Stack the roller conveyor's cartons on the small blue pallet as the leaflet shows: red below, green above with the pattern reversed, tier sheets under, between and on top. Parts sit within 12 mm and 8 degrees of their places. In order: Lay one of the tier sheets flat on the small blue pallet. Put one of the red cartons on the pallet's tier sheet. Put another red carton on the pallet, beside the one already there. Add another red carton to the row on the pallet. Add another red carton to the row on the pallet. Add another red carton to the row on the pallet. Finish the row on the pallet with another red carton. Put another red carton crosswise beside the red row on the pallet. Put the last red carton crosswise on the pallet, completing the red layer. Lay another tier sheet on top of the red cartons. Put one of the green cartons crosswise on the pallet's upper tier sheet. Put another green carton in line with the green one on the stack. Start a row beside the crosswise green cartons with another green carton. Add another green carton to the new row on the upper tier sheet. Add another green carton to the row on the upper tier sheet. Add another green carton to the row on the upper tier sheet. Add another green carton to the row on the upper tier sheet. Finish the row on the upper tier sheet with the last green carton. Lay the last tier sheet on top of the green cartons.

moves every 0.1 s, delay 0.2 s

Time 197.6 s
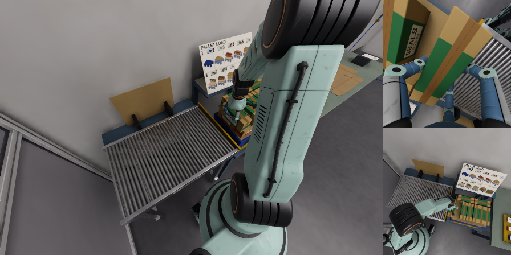C555 R565645375514599509416517449052t500453646i520519644m480519643e546519312 E469555

hold
hold
hold
R501503503500500498500
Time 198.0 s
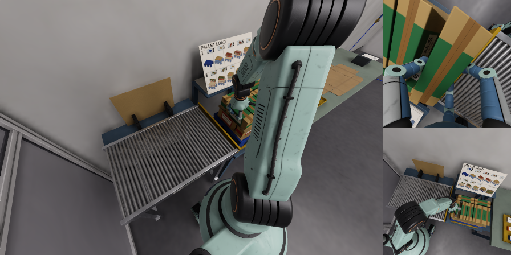C555 R570648379521597513417525449052t500453646i521519644m480519643e547521315 E469555

R502507506
R503510508501500498500
R503511507501501497500i492481494m506481495
R502509504
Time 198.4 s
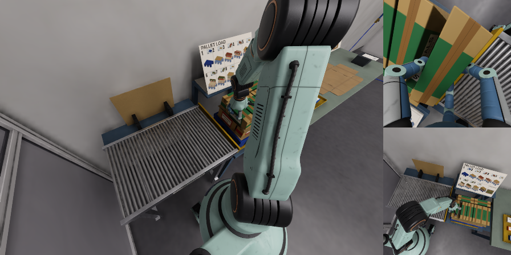C555 R571649380523596513418527449052t500453646i521519644m480519643e547522317 E469555

R501506502
R501503501
hold
hold
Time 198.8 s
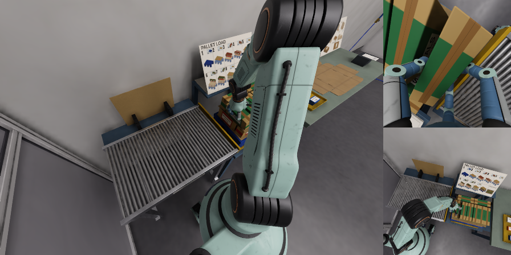C555 R572653383526596514418529450053t500452647i520519644m480519644e547525321 E469555

R501502500t500515498i495493498m505493498
R501503500t500501500i499500500m501500500
R500502500t500498500i502501500m498501500
R500501500t500497500i504502501m496502501
R500499499t500491500i518507502m482507502
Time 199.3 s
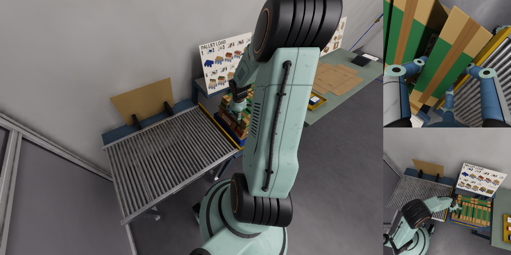C555 R572653383526596514418529450054t500451647i520520644m480519644e547525321 E469555

R499497499t500487500i526509502m474509502
R499495499499500501500t500488499i521506501m479506501
R500493500498500503500t500492499i512502501m488503501
R502490501497500505500t500495499m496500500
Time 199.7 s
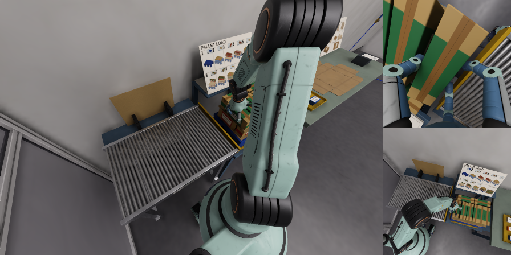C555 R572653382526596514418529450080t500441647i534525646m466525646e547525321 E469555

R504488502496500506500t500497499
R506488504495500508500t500498500
R507487505495500508500t500499500m499500500
R502483504497500505500t500499500
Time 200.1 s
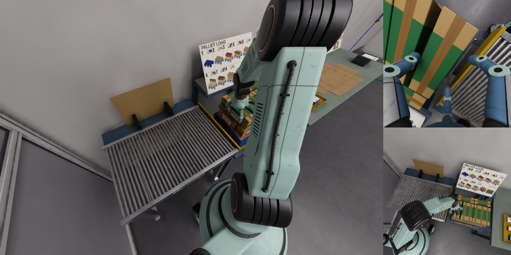C555 R572649383519598510417522449099t500435646i546527647m454527646e549523319 E469555

R495476501499500502500t500499500
R485462500500501501500t500506501
R475452500500504502500t500512501i495497500m505497501
R459460501501511505500t500517500i490494500m511494500
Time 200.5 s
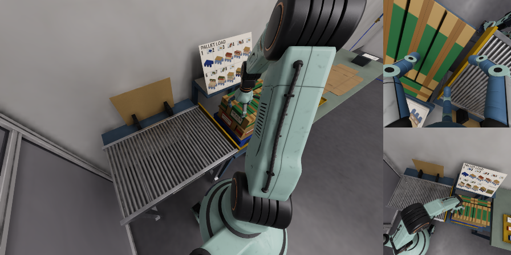C555 R573642384512599505415513449099t500435646i546527647m453527646e550522317 E469555

R446474503502518508500t500513500i490494500m511494500
R438487504502522509500t500509500i490494500m510494500
R435494505502524510500t500511500i490494500m510494500
R435497504502524511500t500512500i489494500m510494500
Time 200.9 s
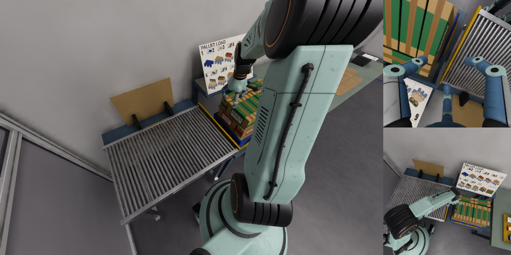C555 R556625385506600506407508463076t500451647i539523647m462522647e544516308 E469555

R435497504502524511500t500512500i489494500m510494500
R434497504503525511500t500512500i495497500m504497500
R433498504503525511500t500506500i495497500m504497500
R434498503503524511500t500506500m503498500
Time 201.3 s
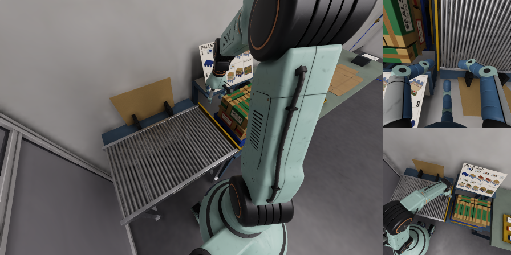C555 R528622386495599509400495498050t500464647i527516647m473516647e537515306 E469555

R434498503503524512500t500503499i495497499m505498499
R433497503503525512500t500510496i487492494m512493495
R434497504502525511500t500502500i501500500m501500500
R434498505502524511500i504502501m497501501
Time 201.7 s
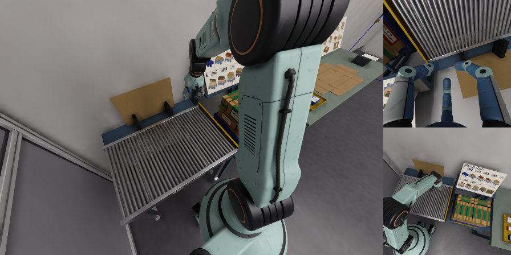C555 R499621388485597518408480533037t500472647i522513647m477513647e530516305 E469555

R434499508503523511500
R435500515503520509500i503502501
R437500522502516507500
R441502531502512506500
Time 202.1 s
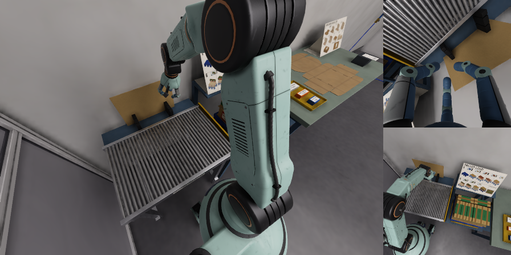C555 R470620391479594528429466562033t500475647i521512646m479512646e521519307 E469555

R445503537502509505500
R448504540502507504500
R451504538501507504500
R462504530501505503500
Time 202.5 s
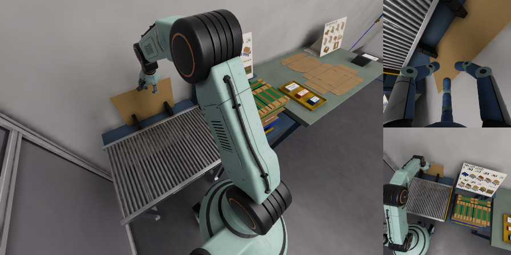C555 R445620404478591534446460573035t500475647i522513647m478512646e507532317 E469555

R475503520502503502500
R488501510
hold
hold
